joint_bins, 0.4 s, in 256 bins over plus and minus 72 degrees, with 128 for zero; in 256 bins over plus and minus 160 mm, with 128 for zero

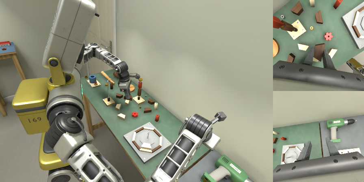R joints 56 55 -28 98 -110 85 4, 550 -316 265, 57 24 -79, 39 -92 1, 46. L joints 83 60 -89 127 -104 78 37, 387 192 129, 20 -11 -97, -50 -87 0, 27. Torso joints 460. Base. Camera 134 -601 780, 29 75 -59, 95 -32 7

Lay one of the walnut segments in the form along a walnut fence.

128 128 128 128 128 128 128 107 127 95 125 115 126 127 124 34 129 128 128 128
